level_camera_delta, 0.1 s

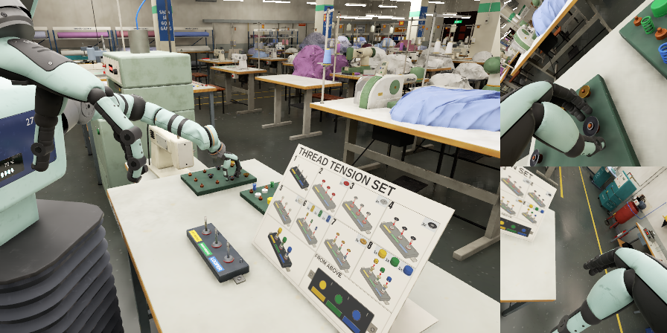R -154 111 293, 0 100 0, 99 0 -15, 81, tips 13 -10 103, 18 89 104, 3 90 105. L -74 501 1173, 2 100 2, -71 3 -71, 33, tips 13 -16 105, 20 -62 106, 5 -62 106. Base. Camera 1336, 0 37 93, 100 1 0

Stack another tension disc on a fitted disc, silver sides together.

R500500500 L500500500500500500488t500493500i500506500m500505500 B500500500
